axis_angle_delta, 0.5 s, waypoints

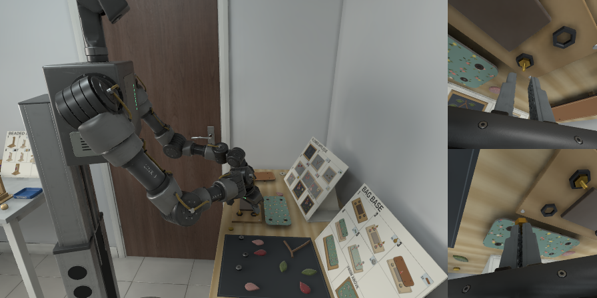R 577 8 76, 39 19 -90, -43 90 0, 3. L 627 225 66, 44 13 -89, -30 95 -1, 18. Base. Camera 257 -917 714, 18 92 -34, 98 -20 -2

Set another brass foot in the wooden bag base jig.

right position: 0.3 5.3 -2.0; rotation: 0.06 -0.16 0.99 7.3; gripper: 0.0
left position: 0.0 0.0 0.0
